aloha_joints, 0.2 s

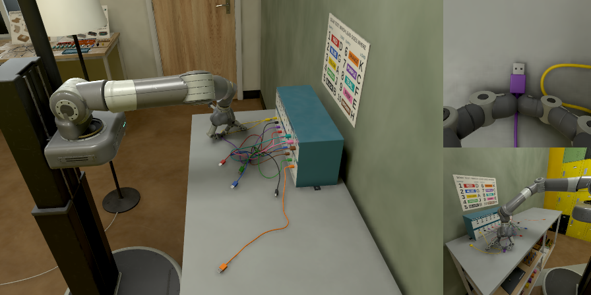R joints 5 85 64 88 124 -61 -123, 509 411 6, -12 23 -97, 82 57 3, 0, tips 0 -11 159, 30 123 159, 0 9 162, -30 126 156. Torso joints 890. Base. Camera 510 -1015 893, 0 83 -55, 100 -4 -5
[0.082, 1.483, 1.111, 1.544, 2.167, -1.072, -2.149, 0.00, 0.000, -0.011, 0.159, 0.030, 0.123, 0.159, 0.000, 0.009, 0.162, -0.030, 0.126, 0.156, 0.890, 0.000, 0.000, 0.000]

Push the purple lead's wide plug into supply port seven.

[0.084, 1.472, 1.119, 1.546, 2.191, -1.089, -2.148, 0.00, 0.000, -0.002, 0.153, 0.030, 0.121, 0.161, 0.000, -0.007, 0.152, -0.030, 0.121, 0.161, 0.890, 0.000, 0.000, 0.000]
